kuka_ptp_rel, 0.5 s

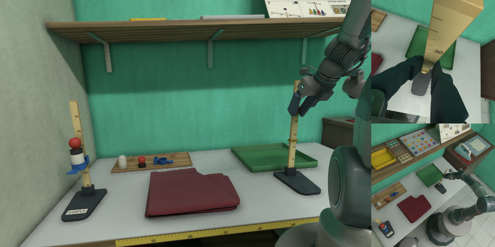R joints 47 -9 132 44 30 114, 394 -268 1069, 62 -16 -77, -26 -97 0, 23. Torso joints 96. Base. Camera -111 369 1196, 92 -34 -21, -35 -93 -4

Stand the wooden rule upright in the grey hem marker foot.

PTP_REL {A1 -0.87, A2 1.59, A3 3.39, A4 6.35, A5 -4.85, A6 -6.45}
GRIP(0.1)
